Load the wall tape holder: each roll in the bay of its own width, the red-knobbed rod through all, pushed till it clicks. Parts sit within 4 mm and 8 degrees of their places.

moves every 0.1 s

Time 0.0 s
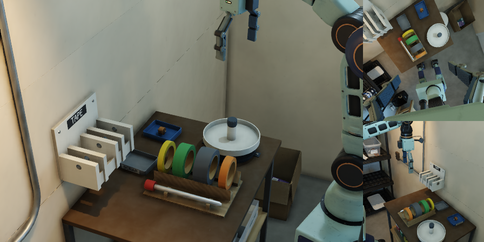C534 R535675595501600499563500577138e597637542

hold
B500498500
B501494500
B503489500
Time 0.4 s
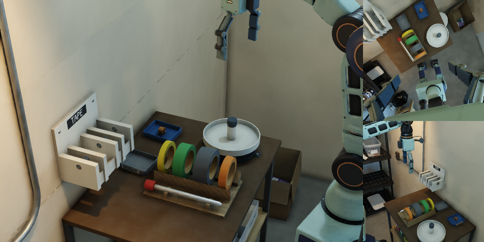C534 R536675596501600499563500577138e598637543

B505483500
B506478500
B507474500
B507471500
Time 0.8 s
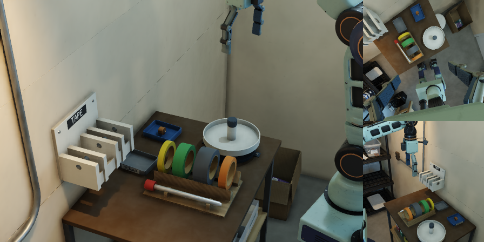C534 R540675606501600499563500577138e602637552

B508468500
B509465500
B509465500
B509465500
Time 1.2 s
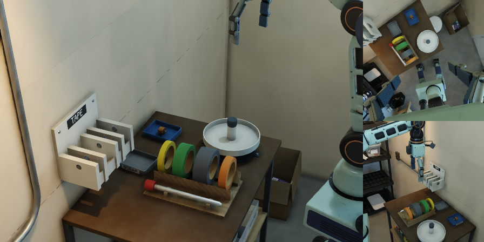C534 R547675620501600499563500577138e608637565

B508466500
B508467499
B508470499
B507475500
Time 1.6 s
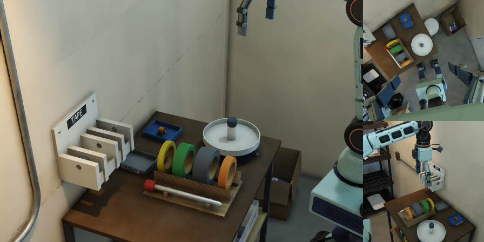C534 R553675634500600499564500577138e615637579

B505479500
B504483500
B503489500
B501495500
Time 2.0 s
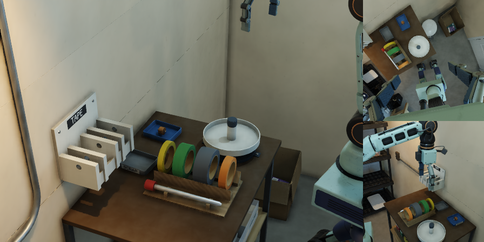C534 R556675640500600499564500577138e618637586

hold
hold
hold
hold
hold
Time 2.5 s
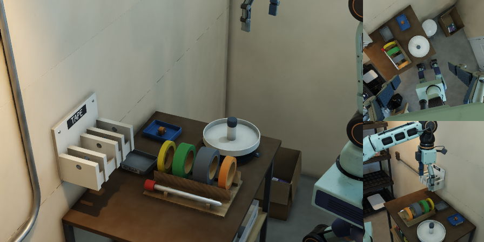C534 R556675639501600499564500577138e618637586

R494506497500503500496
R487513495501507500487
R480520492502510500500
R475525489502512501486
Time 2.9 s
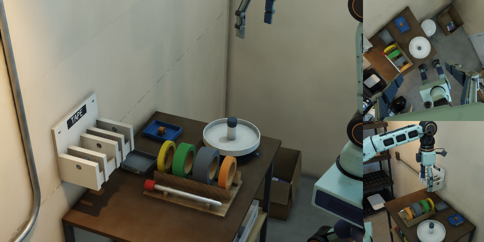C534 R551680637501600501570499571125e617637586

R470530487502515501500
R468532486502517501484
R467533486502517501500
R467533486503517502484
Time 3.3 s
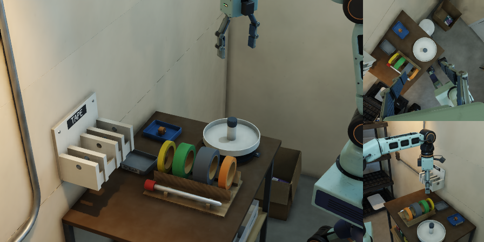C534 R537695631501600504586497551104e613638586

R466534486503517502500
R467533486502517501484
R467533486502517501500
R467533486503517502485
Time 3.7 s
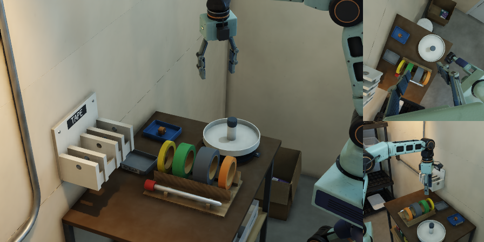C534 R522710625502600508596496527082e603640587

R467534485503517502500
R467534485502517502484
R467532486502516501500
R467533486502517501484
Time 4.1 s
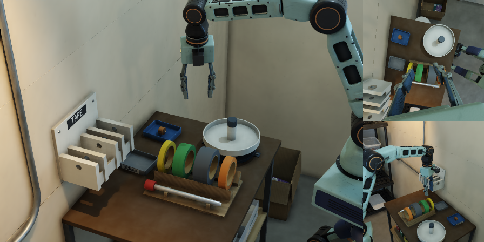C534 R508724619503599512600497501060e590646587

R467534486503517502500
R468532487503516502487
R471529487502515502500
R474527489502514501492
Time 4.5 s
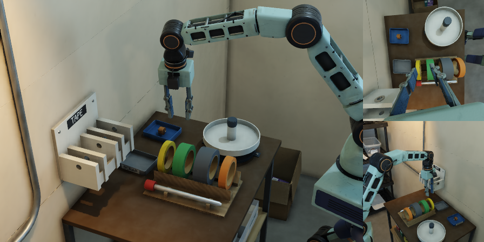C534 R494739613506599514597498475042e575655585

R478522491502512501500
R482518492501508501497
R488512495501506501500
R492508496501504501500
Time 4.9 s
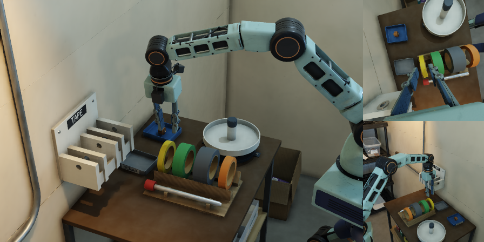C534 R486747609508598516592499461034e566663583

hold
R500501500
hold
hold
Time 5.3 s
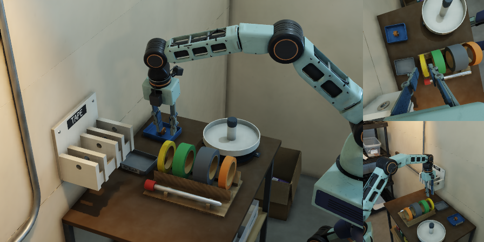C534 R485748609507598516592500460034e566663583

R501507503
R502515505
R502523506
R502526506
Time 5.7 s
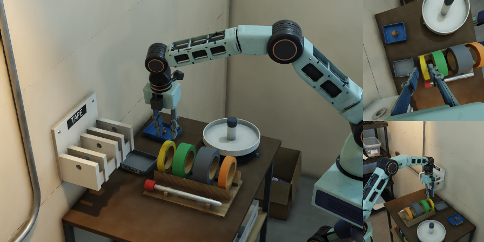C534 R486754610507598516592500460034e565664584

R502526506
R502522504
R501516502
R500510501
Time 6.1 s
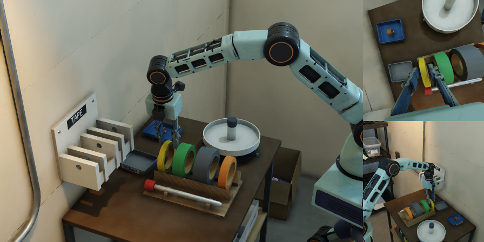C534 R487764612507598516592500460034e563666584

R500504501
hold
R500500500
R500500500500500500466
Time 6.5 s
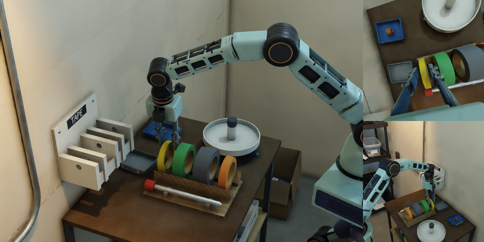C534 R487765612507598516592500460034e563666585

hold
hold
hold
hold
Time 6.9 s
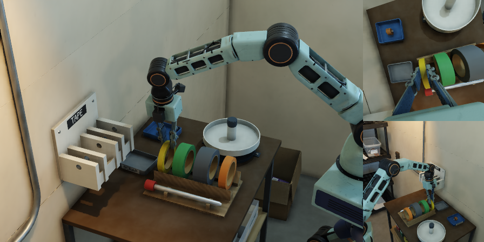C534 R487765612507598516592500460017e563666585

hold
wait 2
R500491499
R499480497
R496469490
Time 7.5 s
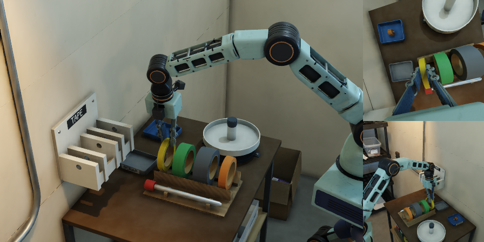C534 R486761612507598516592500460017e564665584

R492464482
R489461474501498500500
R488462471502495501500
R489469476504490502500
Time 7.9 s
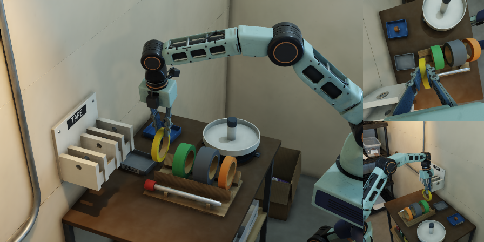C534 R482744602506598518593501464017e565664579

R492478483505485502500
R494484488506484502500
R495485490507483503500
R495486490507483503500
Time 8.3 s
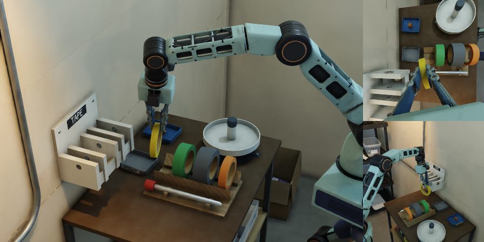C534 R479736596497596527599507487017e569660574

R495486490506483503500
R494486490506483502500
R495486491506484502500
R495486490507484503500
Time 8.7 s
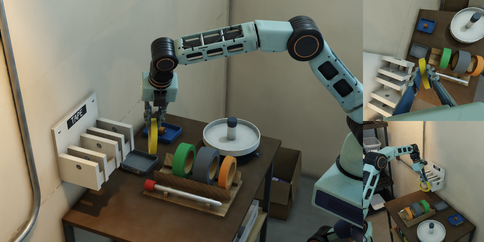C534 R476730591485593534598511514017e575655572

R495486491507484503500
R495486490507483502500
R495486490506483502500
R495486490506484503500
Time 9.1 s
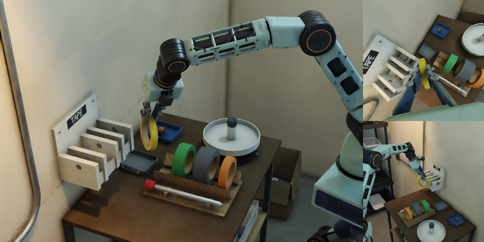C534 R474724587472588538591511540017e581651570

R495486490506484503500
R495486490507483503500
R495485490507483502500
R495485490507483502500
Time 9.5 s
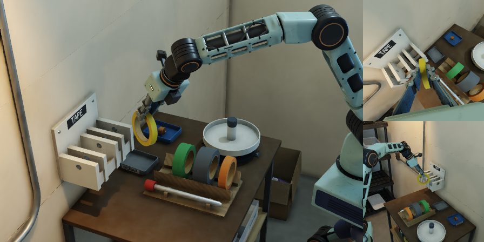C534 R472718583459583538577510563017e587647570

R495487490506484503500
R495486490506483503500
R495486491507483503500
R490487493507484502500
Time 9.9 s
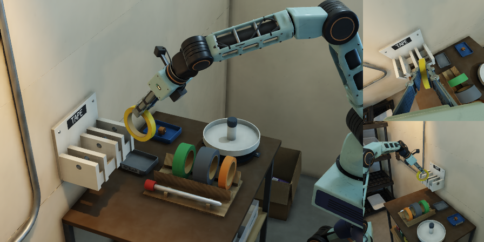C534 R469712578446577533558505582017e593644571

R483489496506484502500
R471495504504488502500
R464501511503493502500
R466504512502496501500
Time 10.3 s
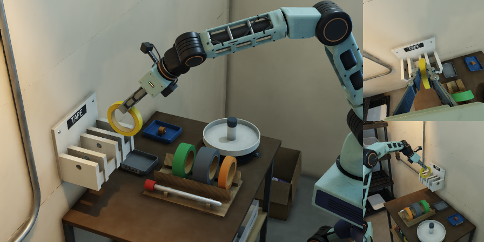C534 R458709579439574528542500591017e587647573

R474504511
R482503509
R488503505
R494500502
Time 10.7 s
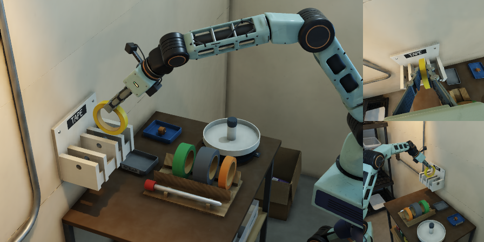C534 R449711583438573528541500591017e580651574

hold
R501499500
hold
hold
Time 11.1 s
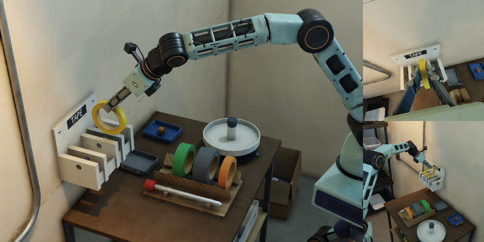C534 R448711583438573528541500591017e579651574

hold
R500501500
R499503501
R498505502
R498505502
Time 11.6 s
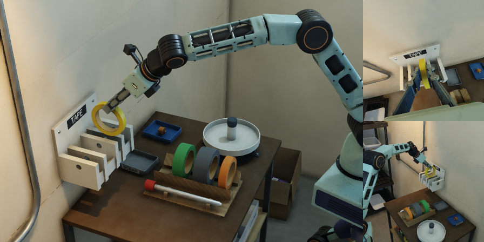C534 R448713584438573528541500591017e579652574

R499504502
R499504501
R499505501
R498505501
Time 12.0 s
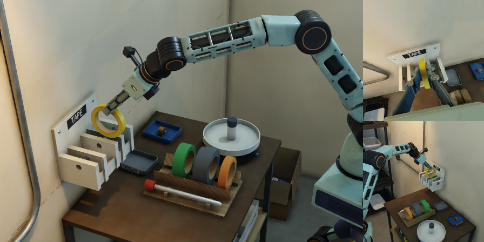C534 R447715584438573528541500591017e578652574

R499505501500499500500
R499505501
R499504501
R499505501
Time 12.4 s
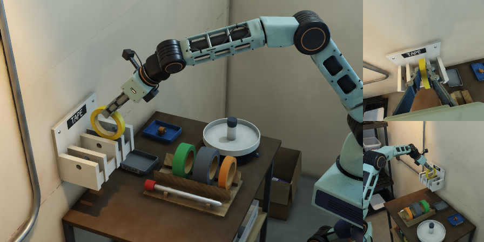C534 R447717585438573527540500592017e577653574

R499504501
hold
hold
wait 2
R499505500
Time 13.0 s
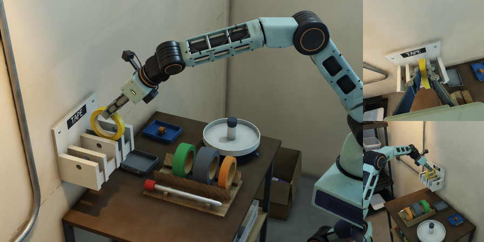C534 R446718585437573527540500592017e577653574

R497512501
R495518502
R494521503
R494522502
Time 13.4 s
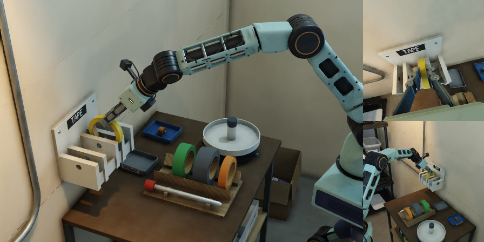C534 R444726586438573527540500592017e574655574

R495520502
R496517502
R497512502
R498509501
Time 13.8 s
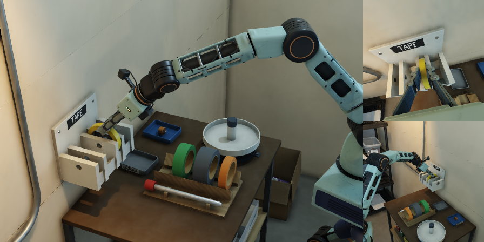C534 R443733587438573527540500592017e571658574

R498506500
R499503500
R500501500500500500510
R500501500500500500505
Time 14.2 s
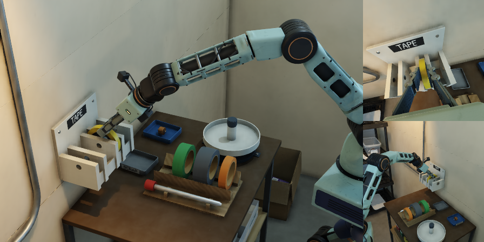C534 R442734587438573527540500592023e570658573

hold
hold
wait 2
R506492497
R513484495
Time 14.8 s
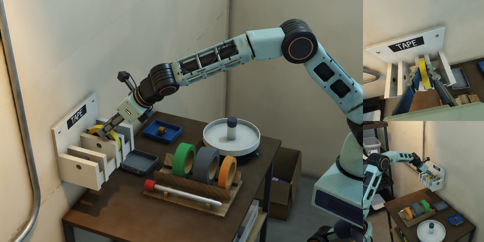C534 R443734587438573527540500592022e571658573

R521475492499501500500
R526473491498503499503
R532483494496509498500
R535497499494515497500
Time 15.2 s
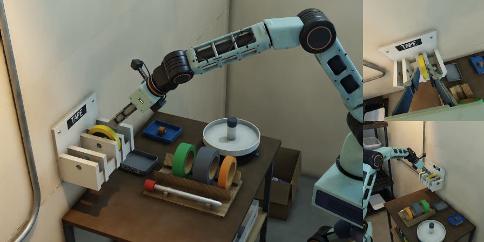C534 R454724583440574529546503589025e582650572

R533508502494517497500
R533511503494517497500
R532511503493517497500
R531511502493517496503
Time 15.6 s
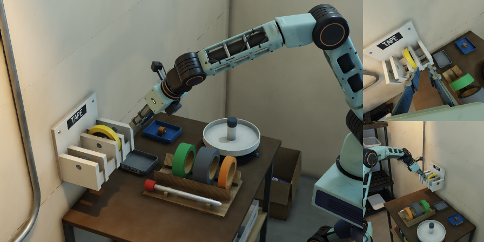C534 R469727584451580535567509574025e588647569

R531512503493518496500
R532512503493517497503
R532511502493517497500
R531510502493517497500
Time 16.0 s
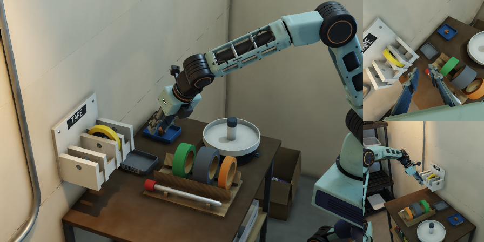C534 R483732585464585538584512553031e592645569

R531511502493517496500
R531511503494517496503
R531510502494517497500
R531511502493517497500
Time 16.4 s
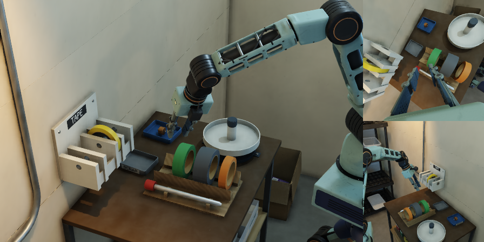C534 R497737586477590537595512528033e595643569

R532511503493517497500
R531511503493516497500
R531510502493516496500
R532510502493517496504
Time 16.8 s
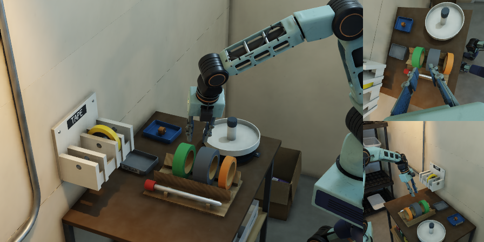C534 R511741587490595531599510502034e599641571

R531511502494517497500
R531511502494517497505
R529510501494516497500
R526509501494514497500
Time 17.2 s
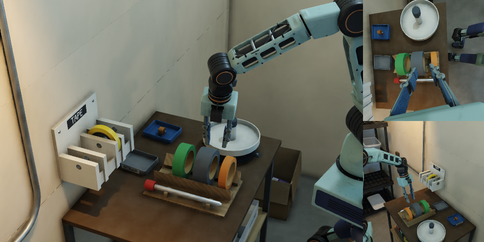C534 R524746588501597523597505476039e604640573

R522507501495512498500
R517506502496509498500
R512504501497507499500
R507502501498504499500
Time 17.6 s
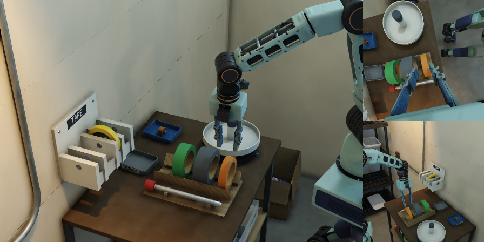C534 R532748588506598517592501462039e607639574

R504501500499502499500
hold
hold
hold
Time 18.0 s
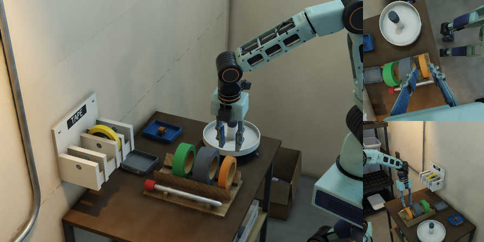C534 R533749588507599516592500460039e607639574

R500507502
R501515504
R502522505500501500500
R502526505
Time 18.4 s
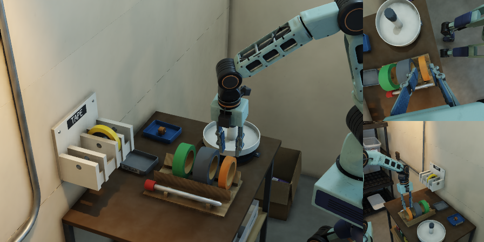C534 R534756590507598516591500459038e604639574

R502525504
R501520503
R501515502
R501510501
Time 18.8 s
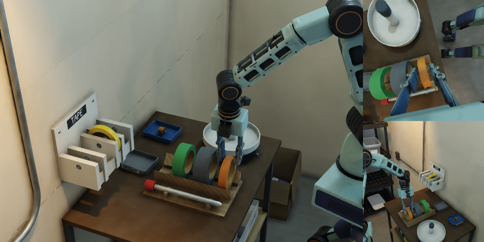C534 R534764591507598516591500459039e599641574

R500504501
hold
R500500500
R500500500500500500461
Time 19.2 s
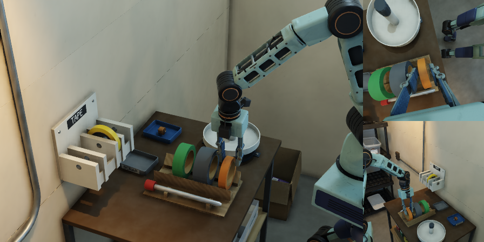C534 R535765592507599516591500459038e599641574

hold
hold
hold
hold
